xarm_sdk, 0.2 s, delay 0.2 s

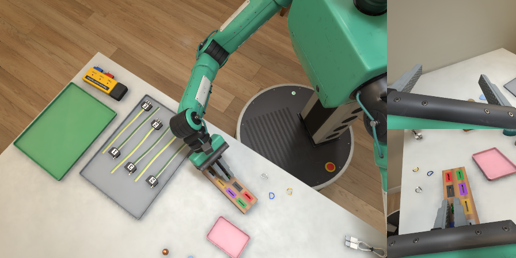R 458 206 38, -37 74 -57, 90 44 0, 9. L 449 602 385, 95 10 -30, 6 -99 -12, 110. Camera 575 398 985, -7 -36 -93, -95 30 -5
right.set_servo_cartesian([457.5, 205.5, 38.1, -179.9, -55.3, 116.2])
right.set_gripper_position(72)
left.set_servo_cartesian([448.5, 601.5, 384.5, -158.5, -71.1, -16.8])
left.set_gripper_position(850)

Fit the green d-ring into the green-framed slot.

right.set_servo_cartesian([458.0, 205.4, 41.0, -180.0, -55.3, 116.3])
right.set_gripper_position(0)
left.set_servo_cartesian([448.4, 601.5, 384.5, -158.3, -71.2, -17.0])
